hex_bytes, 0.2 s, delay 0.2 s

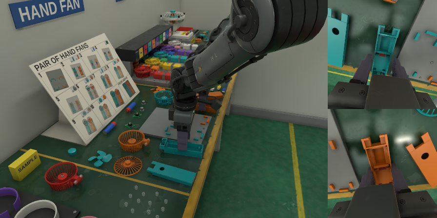R 151 506 902, 0 100 0, 29 0 96, 40. L 54 482 633, 0 100 0, 24 0 97, 49. Base. Camera 524, -1 50 87, 100 2 0

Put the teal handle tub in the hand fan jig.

800800800800800800A3B7FD8068448008008007A8800800800
